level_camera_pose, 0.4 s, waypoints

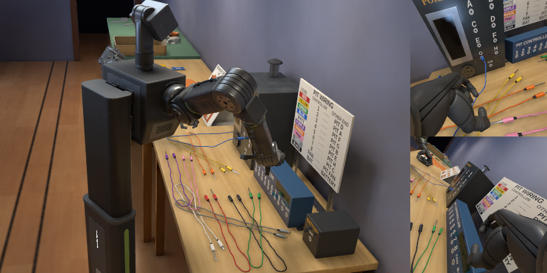R 269 747 1372, 13 94 32, 35 -34 87, 13, tips 14 22 91, 14 58 91, 6 37 62, -9 34 56, -18 33 50. L -26 858 1930, 15 90 -41, -95 1 -33, 13, tips 14 -21 91, 14 -58 91, 5 -37 62, -9 -34 56, -18 -33 50. Base. Camera 994, 2 42 91, 100 -5 0
R567687593513594532535466587013t500500500i500500500m500500500r500500500l500500500 L493715732515590459405501467013t500500500i500500500m500500500r500500500l500500500 B500500500

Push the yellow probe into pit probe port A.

Ri500499500l500500499 L527724707519586453415490448013r500500499l500501499
